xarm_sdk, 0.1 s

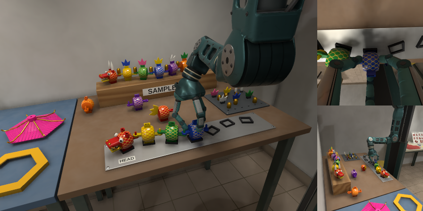R 245 -88 837, -35 16 -92, -82 -53 21, 44, tips 0 -29 152, 28 16 152, -25 14 152. Base. Camera -40 331 1187, 65 -60 -47, -70 -72 -5
arm.set_servo_cartesian([245.4, -87.9, 837.0, 167.0, 18.4, -61.2])
arm.set_gripper_position(250)
arm.move_thumb(0.0, -29.3, 152.4)
arm.move_index(27.8, 16.1, 152.3)
arm.move_middle(-24.9, 14.4, 151.7)
base.move(0.0, 0.0, 0.0)

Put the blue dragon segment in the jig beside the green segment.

arm.set_servo_cartesian([245.3, -87.8, 836.3, 166.9, 18.3, -61.3])
arm.set_gripper_position(263)
arm.move_thumb(0.0, -30.6, 152.4)
arm.move_index(28.9, 16.1, 152.4)
arm.move_middle(-26.1, 15.5, 151.9)
base.move(0.2, 0.0, 0.0)
